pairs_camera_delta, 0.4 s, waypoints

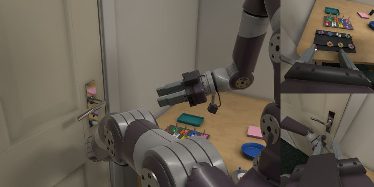R 64 9 811, -94 27 23, -1 -67 75, 34. L 6 199 935, 54 23 81, 78 22 -58, 76. Camera 560, -2 -93 -38

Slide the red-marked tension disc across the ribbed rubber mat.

R: position x=+0 y=+0 z=+0 | L: position x=-15 y=-13 z=+17 rotation rx=-1.8 ry=-7.3 rz=-4.9 grip=-51
